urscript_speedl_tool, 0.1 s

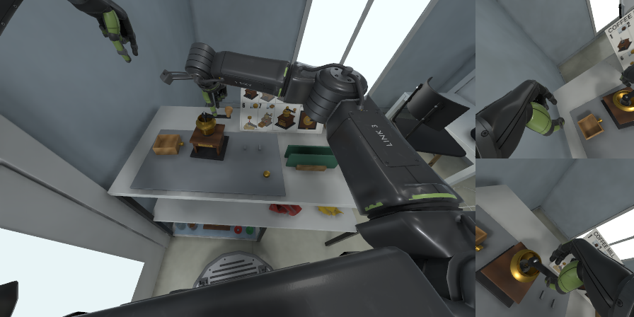R -84 345 510, 11 99 2, -6 -1 100, 32, tips 15 23 124, 24 70 126, 6 71 125, -10 40 65, -22 39 59. L -300 164 508, 0 100 -1, 0 -1 -100, 19, tips 15 -23 124, 15 -71 125, 6 -44 74, -10 -40 66, -21 -39 60. Base. Camera 560, 0 78 62, 100 0 0

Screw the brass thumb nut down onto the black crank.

speedl(in_tool([-0.012, 0.001, -0.105, 0.00, 0.00, 0.00]), a=5) # right
rq_move(170) # right
set_thumb([0.000, 0.000, 0.000]) # right
set_index([0.000, 0.000, 0.000]) # right
set_middle([0.000, 0.000, 0.000]) # right
set_ring([0.000, 0.000, 0.000]) # right
set_little([0.000, 0.000, 0.000]) # right
speedl(in_tool([0.000, 0.000, 0.000, 0.00, 0.00, 0.00]), a=5) # left
rq_move(206) # left
set_thumb([0.000, 0.000, 0.000]) # left
set_index([0.000, 0.000, 0.000]) # left
set_middle([0.000, 0.000, 0.000]) # left
set_ring([0.000, 0.000, 0.000]) # left
set_little([0.000, 0.000, 0.000]) # left
set_base([0.000, 0.000, 0.00])
